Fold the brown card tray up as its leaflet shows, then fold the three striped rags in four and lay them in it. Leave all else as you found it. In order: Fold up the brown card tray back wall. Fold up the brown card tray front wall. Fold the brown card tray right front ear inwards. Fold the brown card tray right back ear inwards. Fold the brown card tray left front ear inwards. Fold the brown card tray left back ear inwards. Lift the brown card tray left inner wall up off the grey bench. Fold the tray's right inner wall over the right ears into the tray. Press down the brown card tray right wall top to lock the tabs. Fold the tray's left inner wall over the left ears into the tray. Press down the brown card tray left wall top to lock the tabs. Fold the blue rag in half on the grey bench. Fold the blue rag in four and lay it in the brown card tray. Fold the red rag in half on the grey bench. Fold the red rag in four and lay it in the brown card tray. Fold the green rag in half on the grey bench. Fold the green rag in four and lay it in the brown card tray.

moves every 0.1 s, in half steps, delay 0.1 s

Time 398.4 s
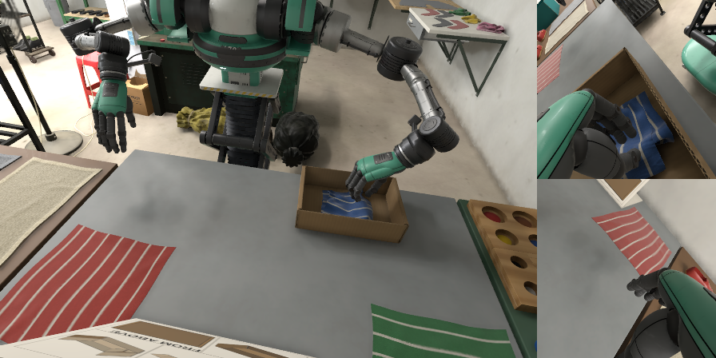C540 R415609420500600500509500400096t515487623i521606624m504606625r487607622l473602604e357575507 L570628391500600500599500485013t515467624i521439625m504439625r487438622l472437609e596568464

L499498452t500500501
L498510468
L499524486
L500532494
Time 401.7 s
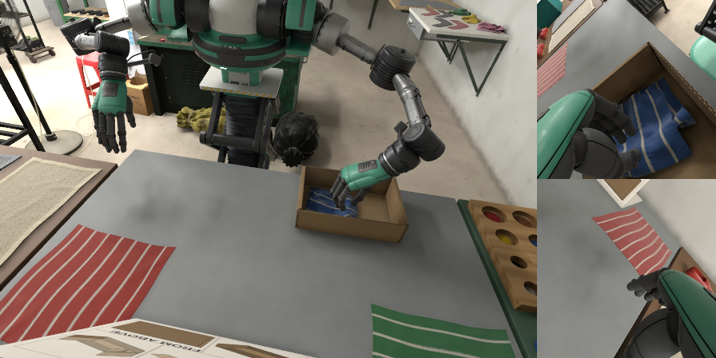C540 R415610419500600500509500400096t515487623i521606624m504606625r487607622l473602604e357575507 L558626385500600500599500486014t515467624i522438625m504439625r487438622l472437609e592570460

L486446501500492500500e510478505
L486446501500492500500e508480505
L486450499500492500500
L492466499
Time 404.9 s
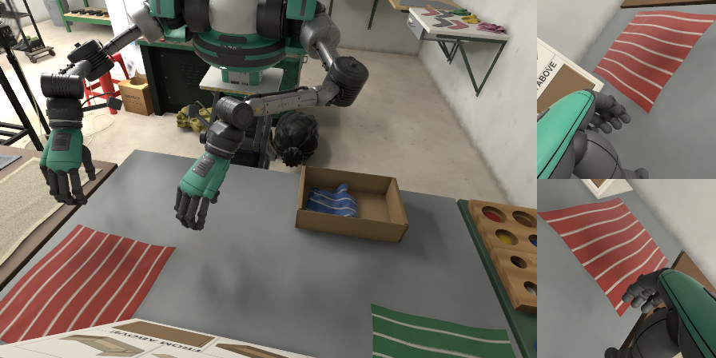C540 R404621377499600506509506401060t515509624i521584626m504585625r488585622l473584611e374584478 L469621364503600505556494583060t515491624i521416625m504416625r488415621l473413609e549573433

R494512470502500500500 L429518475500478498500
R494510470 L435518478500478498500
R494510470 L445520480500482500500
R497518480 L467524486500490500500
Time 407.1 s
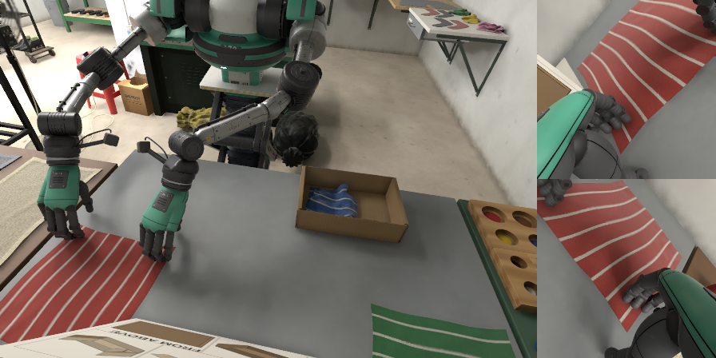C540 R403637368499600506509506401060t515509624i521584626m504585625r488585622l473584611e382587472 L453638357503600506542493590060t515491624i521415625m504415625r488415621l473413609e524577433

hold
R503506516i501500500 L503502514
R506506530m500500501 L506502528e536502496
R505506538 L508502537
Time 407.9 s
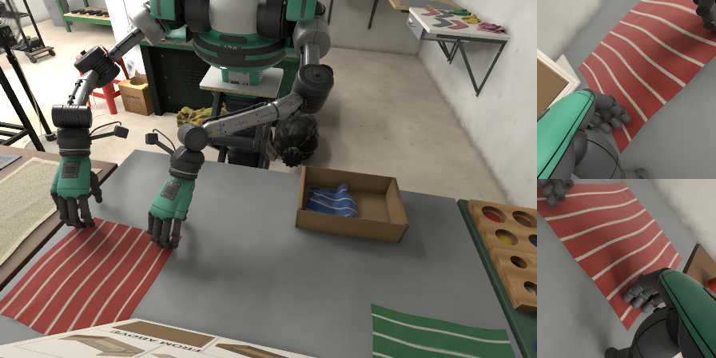C540 R405636377499600505509506401060t515509624i521585625m504585625r488585622l473584611e377588478 L455637366503600506542494590060t515491624i521415625m504415626r488415621l473413609e533578433

R505504538 L505502538
R505504540 L507502539
R507504541 L508502537m500501499
R509504539i500499499 L507502539
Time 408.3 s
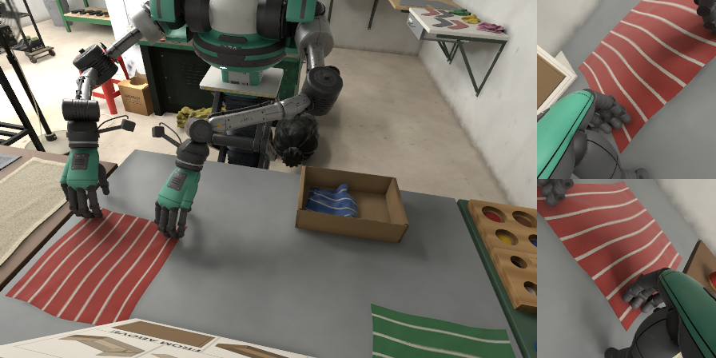C540 R406636386499600506509506401060t515509624i521585625m504584625r488585622l473584611e372589486 L456637374503600506542494590060t515491624i521415625m504415625r488415621l473413609e541580434

R512504537 L507502539e524500502
R514504535 L512502537
R516504533i500500501m500500501 L518502535
R518504533 L520502535i500501500
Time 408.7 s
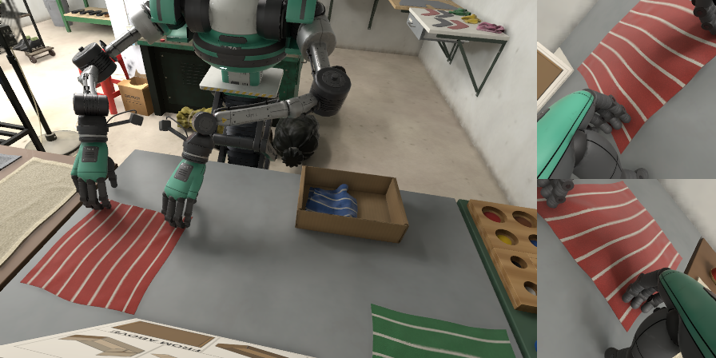C540 R409636392499600506509506401060t515509624i521584625m504584625r488585622l473584611e369589490 L459638382503600506542494590060t515491624i521415625m504416625r488415621l473413609e547581435

R518504533m499501501 L520502535
R518504533 L522502536m500500501
R518506533 L522502536
R520506533 L520502535
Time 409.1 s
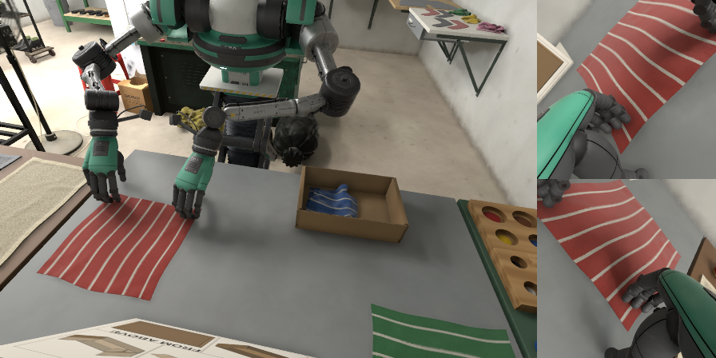C540 R412636399499600505509505401060t515509624i521584626m503585626r488585622l473584611e367590494 L463638389502600506542494590060t515491624i521416625m504416625r488415621l473413609e553581437

R520506533i500501500 L520502535
R518506533m501500500 L520502535
R516506531 L518502533m501500500e526496508
R511506521504500498500i500500499m501499500 L513502523
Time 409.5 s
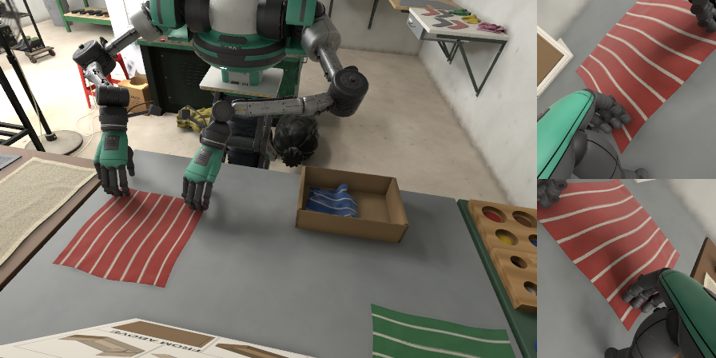C540 R416636405499600505509505401061t515509624i521585626m504585625r488585622l473584611e366590497 L467637396502600506542494590060t515491624i521416625m504416625r488415621l473413609e559582439

hold
hold
R500504502
Ri500500501 Lm499500500
R500500502 L500498500
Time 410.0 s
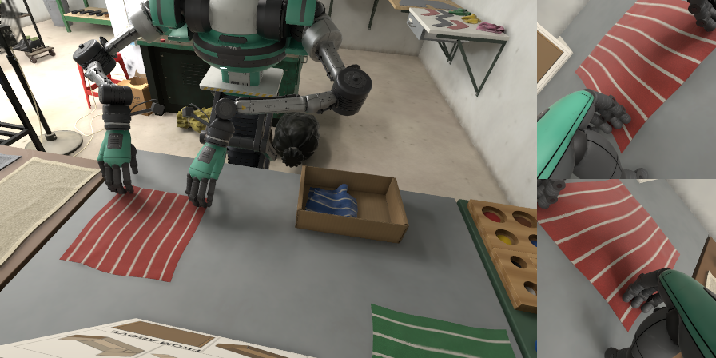C540 R417636406499600506509506401060t515509624i521584625m504584625r488585622l473584611e366590497 L467637397503600506542493590060t515491624i521416625m505416625r488415621l473413609e560581439

R498490500 L500490498m499500501
R498482498 L498482496
R498476496 L498476496
R497480484 L495480484498498500500m500500499
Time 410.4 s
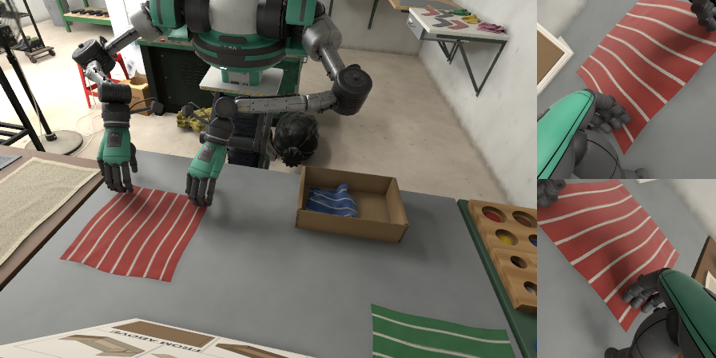C540 R416634406500600507509507401060t515509624i521584626m504584625r488585622l473584611e366589496 L467635397503600507542493590060t515491624i521416625m504415626r488415621l473413609e560580438

R493490461498502500500e510496475 L493488461m500500499
R490498443496502500500 L488496443498498502500
R488502437496502500500 L486500435498498502500
R488500437496502500500 L486502437496498502500
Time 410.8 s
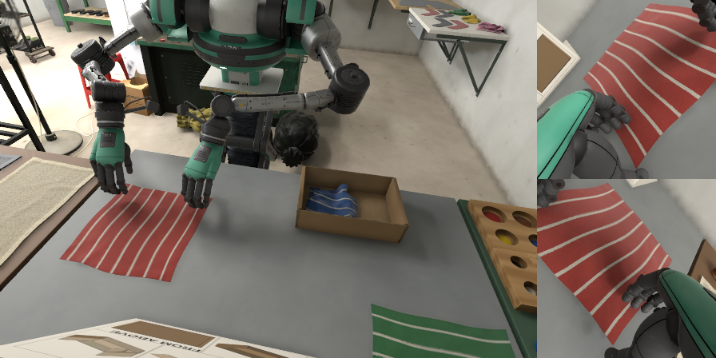C540 R415632397500600506508506401060t515509624i521584626m504584625r488585622l473584611e369589490 L466633389502600506541494591060t515491624i521416625m504415625r488415621l473413609e555579437

R486498439496502502500 L486500439496498502500
R488500439496502502500 L486500439496498502500
R488500439494502500500 L486498437496498502500e465490488
R488500439494502500500 L486498437496498502500e463488488
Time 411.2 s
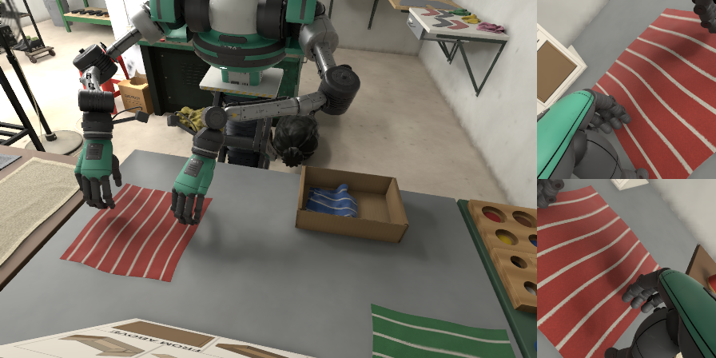C540 R412632385500600504507504400060t515509624i521584626m504584625r488585622l473584611e374590483 L463634376501600504540496592060t515491624i521416625m504415625r488415621l473413609e548579434

R486500439 L486500437496498502500
R489502451496502500500 L489502453496498502500
R494506476 L496506476
R498510494 L500510494
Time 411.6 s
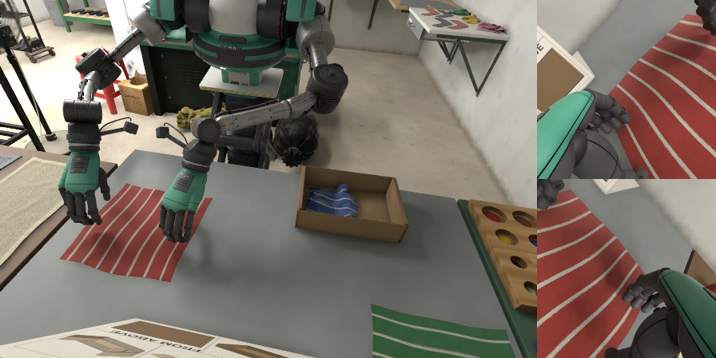C540 R410633374500600502506502400060t515509624i521584626m504584625r488585622l473584611e379589477 L460634365500600502539498592060t515491624i521416625m504415625r488415621l473413609e541578433

R502510502 L500512502
R502510502 L500510502
hold
hold
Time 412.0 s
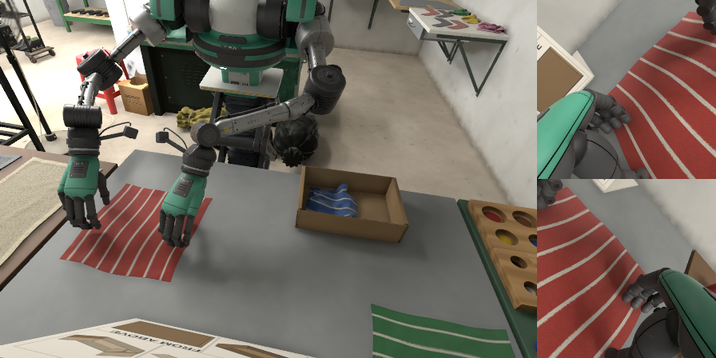C540 R410635374500600501506501400060t515509624i521584626m504584625r488585622l473584611e379590477 L460636365500600501539499592060t515491624i521416625m504415625r488415621l473413609e541579433

hold
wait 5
R500502500 L500502500
R500506500 L500504500
R500510500 L500508500
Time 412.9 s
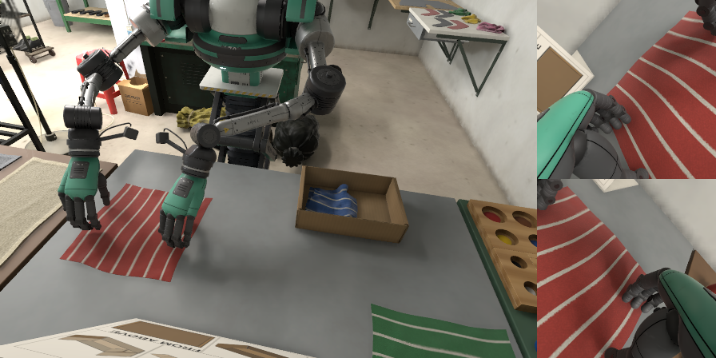C540 R410636374500600501506501400060t515509624i521584626m504584625r488585622l473584611e379590477 L460636364500600501539499592060t515491624i521416625m504415625r488415621l473413609e541579433

R500510502 L500508500
R500508502 L500508500
R500508502 L500506502
hold
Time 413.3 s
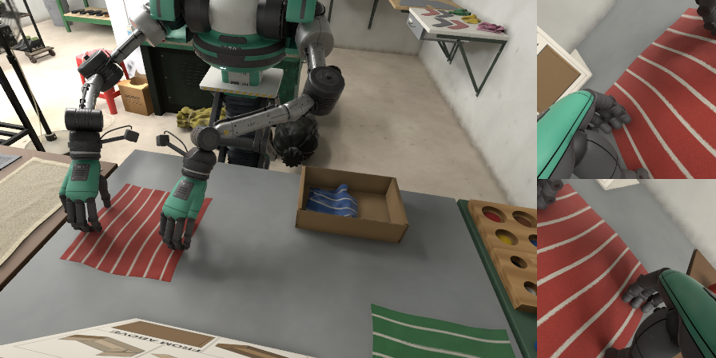C540 R410637374500600500506500400060t515509624i521584626m504584625r488585622l473584611e379591477 L460638364500600501539499592060t515491624i521416625m504415625r488415621l473413609e541580434

Rm499501500
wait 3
R500506500502500500500t501503500i500498499m500498500r500497500 Lt500496500i500503500m500503500r500503500l500502500
R500506500504500500500t500505500i500496500m500495500r500495500l499502499 L500502498t500494500i500505500m500505500r500505500l500505500
Ri500495500r500495500l499502499
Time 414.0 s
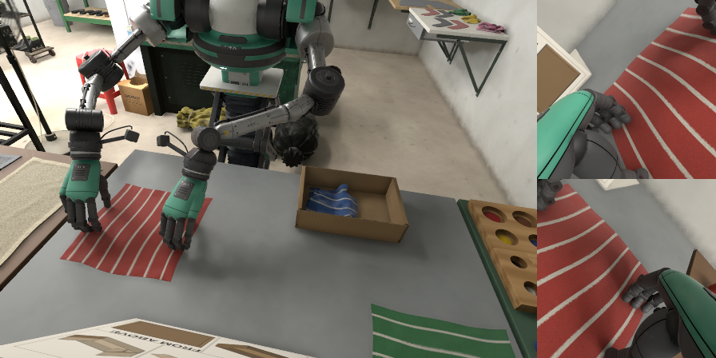C540 R410637374500600501506501400059t515510624i521584625m504584625r488583622l473584611e380591477 L460638365500600501539499592057t515489624i521417625m504416625r488416621l473415609e541580434

Rt500505500i500495500m500495500r500495500l499502499 L500502500t500495500i500505500m500505500r500505500l500504500
Rt500504500i500495500m500496500r500495500l499503498 Lt500496500i500505500m500504500r500505500l500504500
Rt500504500i500495500m500495500r500495500l499503498 Li500505500m500504500r500505500l500504500
Rt500504500i500495500r500495500l499508498 Lt500496500i500505500m500504500r500505500l500504500
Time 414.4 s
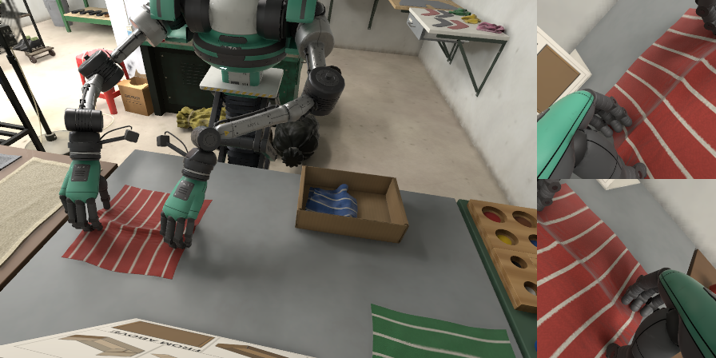C540 R410637373500600501506501400049t515515624i521579625m504578625r488577622l473582611e380591477 L460638365500600501539499592046t515484624i521423625m504422625r488423621l473421609e541580434

Rt500504500i500495500m500496500r500495500 Li500505500m500504500r500505500l500504500
Rt500504500i500495500m500496500r500495500 Lt500496500i500505500m500504500r500505500l500504500
Rt500504500i500495500m500496500r500494500 Lt500496500i500505500m500504500r500505500l500504500
Rt500504500i500495500m500496500r500495500 Li500505500m500504500r500505500l500504500
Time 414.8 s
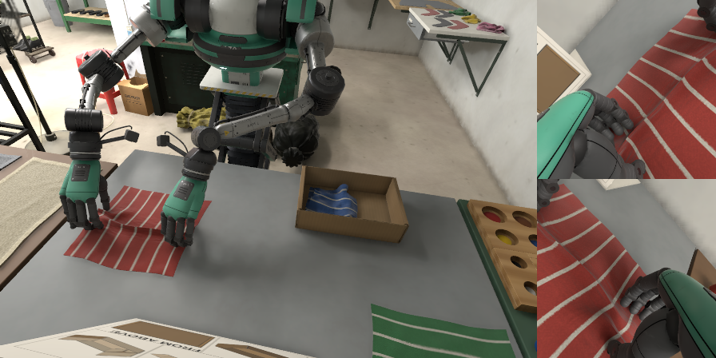C540 R410637374500600501506501400041t515519624i521575625m504573625r488571622l472590609e380591477 L460638365500600501539499592038t515480624i521427626m504427625r488429621l473426609e541580434

Rt500504500i500495500m500496500r500494500 Lt500496501i500506500m500504501r500505500l500505500
Rt500504500i500495500m500496500r500494500 Lt500496500i500506499m500504500r500505500l500505500
Rt500504500i500495500m500496500r500494500 Lt500496500i499506500m500504500r500505500l500505500
Rt500505500i500495500m500496500r500494500 Lt500494500i499506500m500505500r500505500l500505500
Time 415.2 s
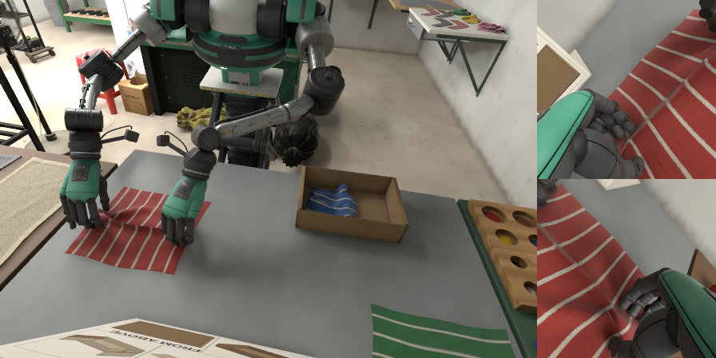C540 R410637374500600501506501400032t515522625i521571625m504569625r488564622l472590609e380591477 L460638365500600501539499592029t515476625i521433625m504432625r488435621l472431609e541580434

Ri500495500m500496500r500494500 Li500504500r500505500l500505500
Rt500505500i500494500m500496500r500494500 Lt500495500i500506500m500505500r500505500l500505500
Rt500505500i499494500m500496500r500494500 Lt500494500i500506500m500505500r500505500l500506500
Rt500505500i499494500m500496501r500494500 Lt500494500i500506500m500505500r500505500l500506500
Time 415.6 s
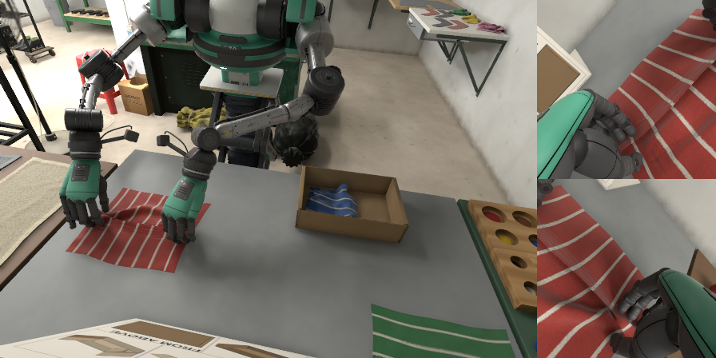C540 R410637374500600501506501400024t515526625i522566626m504565625r488557622l472590609e380591477 L460638365500600501539499592020t515472625i521438626m504436625r488440622l472437609e541580434

Rt500505500i500494500m500496501r500494500 Lt500494500i500507500m500505500r500505500l500506500
Rt500505500i500493500m500495500r500494499 Lt499493499i500508499m500505500r500505500l500506500
Rt500505500i500493500m500494500r500495499 Lt499493499i500508499m500505500r500505500l500506500
Rt500505500i500493500m500494500 Lt499494500i500507499m500506500r500505500l500506500
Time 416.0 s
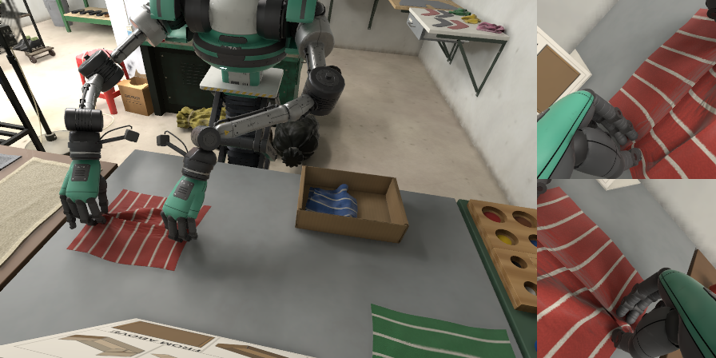C540 R410637373500600501506501400011t515533625i521559626m504559626r488549622l472590609e380591477 L460638365500600501539499592005t515464625i521446626m504442625r488447622l472445610e541580434

Rt500506500i500492499m500494500 Lt500495500i500506499m500505500r500505500l501505500
Rt500506499i500492498m500494499 Lt500494500m500506500
Rt500507499i499492498m500494499 Lt500493499m500507499
Rt500502499m500494499 Lt500496499i499503499m500507499
